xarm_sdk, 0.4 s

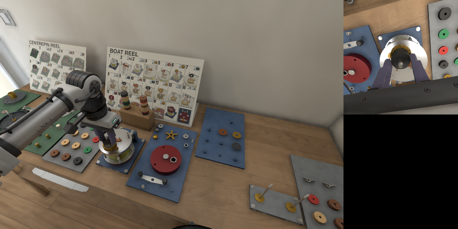R 526 355 145, 0 0 -100, 0 100 0, 37. Base. Head 18 43. Camera 249 26 602, 70 23 -68, 31 -95 0
arm.set_servo_cartesian([526.4, 354.6, 145.2, -179.9, -0.1, -179.9])
arm.set_gripper_position(288)
base.move(0.0, 0.0, 0.0)
head.move(18.0, 42.9)

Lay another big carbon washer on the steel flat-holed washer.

arm.set_servo_cartesian([526.6, 354.5, 127.7, -179.9, 0.0, -179.9])
arm.set_gripper_position(259)
base.move(-0.1, 0.1, 0.0)
head.move(17.9, 43.0)
